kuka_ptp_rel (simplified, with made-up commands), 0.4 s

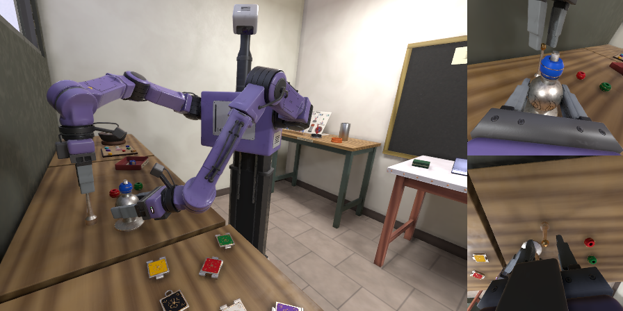R joints 110 19 58 60 90 95 -153, 633 -162 113, 0 0 -100, -39 -92 0, 44. L joints 114 -7 14 83 123 -62 43, 587 -78 54, 30 -92 -26, -95 -31 0, 59. Torso joints 725. Base. Camera 913 399 343, -86 -43 -26, -46 89 4

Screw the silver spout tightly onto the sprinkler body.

R: PTP_REL {A1 -0.99, A2 0.07, A3 0.03, A4 0.20, A5 -0.16, A6 -1.16, A7 0.74}
L: GRIP(48.9)
